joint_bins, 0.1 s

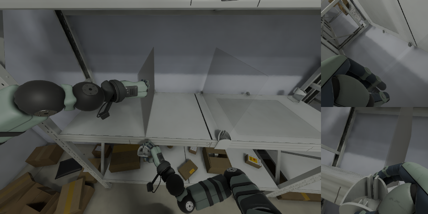R joints 44 30 76 128 -71 34 -136, 427 42 1029, 54 67 -51, 74 -7 67, 46, tips 12 10 104, 20 69 105, 5 67 105, -9 36 46. L joints 122 44 98 117 43 11 -138, 525 27 1342, 97 -12 -23, 14 98 10, 2, tips 13 -29 105, 17 -45 106, 3 -43 106, -10 -43 103. Torso joints 803. Base. Head -6 39. Camera 139 -8 1547, 77 -8 -63, -10 -99 0

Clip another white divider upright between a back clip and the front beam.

128 128 128 128 128 128 128 98 128 128 128 128 128 128 128 128 128 128 128 128 128 128 128 128 128 128 128 0 129 120 123 128 132 126 129 131 126 128 129 128 128 128 128 128 128 128
